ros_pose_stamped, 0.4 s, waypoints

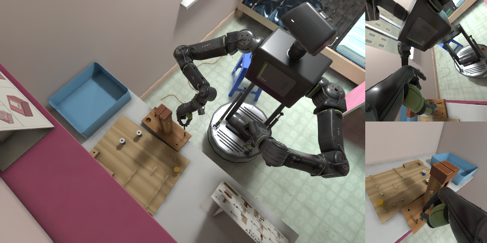R 492 -211 165, 32 29 -90, 56 -83 -6, 0, tips 16 36 124, 16 55 125, 6 45 63, -10 42 56, -22 42 51. L 422 67 380, 16 -31 -94, 90 44 1, 46, tips 15 -5 124, 15 -88 125, 7 -43 74, -10 -40 66, -21 -39 59. Base. Camera 806 50 1261, -27 -23 -93, -67 75 1
right_pose: {position: {x: 0.4916, y: -0.2112, z: 0.1651}, orientation: {x: -0.935, y: -0.279, z: -0.199, w: 0.094}}
right_gripper: {position: 0.0000}
right_thumb: {thumb_x: 0.0159, thumb_y: 0.0363, thumb_z: 0.1241}
right_index: {index_x: 0.0162, index_y: 0.0549, index_z: 0.1251}
right_middle: {middle_x: 0.0063, middle_y: 0.0451, middle_z: 0.0629}
right_ring: {ring_x: -0.0100, ring_y: 0.0425, ring_z: 0.0563}
right_little: {little_x: -0.0217, little_y: 0.0417, little_z: 0.0511}
left_pose: {position: {x: 0.4222, y: 0.0668, z: 0.3797}, orientation: {x: 0.523, y: 0.834, z: -0.088, w: 0.152}}
left_gripper: {position: 0.0459}
left_thumb: {thumb_x: 0.0152, thumb_y: -0.0050, thumb_z: 0.1244}
left_index: {index_x: 0.0149, index_y: -0.0884, index_z: 0.1254}
left_middle: {middle_x: 0.0065, middle_y: -0.0434, middle_z: 0.0737}
left_ring: {ring_x: -0.0102, ring_y: -0.0400, ring_z: 0.0660}
left_little: {little_x: -0.0212, little_y: -0.0392, little_z: 0.0594}
base: {forward: 0.0000, left: 0.0000, turn_left: 0.000}

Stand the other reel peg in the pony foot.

right_pose: {position: {x: 0.5646, y: -0.1952, z: 0.0953}, orientation: {x: -0.939, y: -0.278, z: -0.188, w: 0.069}}
right_gripper: {position: 0.0001}
right_thumb: {thumb_x: 0.0162, thumb_y: 0.0441, thumb_z: 0.1221}
right_index: {index_x: 0.0173, index_y: 0.0477, index_z: 0.1226}
right_middle: {middle_x: 0.0063, middle_y: 0.0452, middle_z: 0.0632}
right_ring: {ring_x: -0.0105, ring_y: 0.0420, ring_z: 0.0567}
right_little: {little_x: -0.0213, little_y: 0.0417, little_z: 0.0511}
left_pose: {position: {x: 0.4221, y: 0.0669, z: 0.3799}, orientation: {x: 0.523, y: 0.834, z: -0.088, w: 0.152}}
left_gripper: {position: 0.0460}
left_thumb: {thumb_x: 0.0154, thumb_y: -0.0043, thumb_z: 0.1244}
left_index: {index_x: 0.0149, index_y: -0.0887, index_z: 0.1254}
left_middle: {middle_x: 0.0066, middle_y: -0.0434, middle_z: 0.0738}
left_ring: {ring_x: -0.0103, ring_y: -0.0399, ring_z: 0.0660}
left_little: {little_x: -0.0208, little_y: -0.0392, little_z: 0.0593}
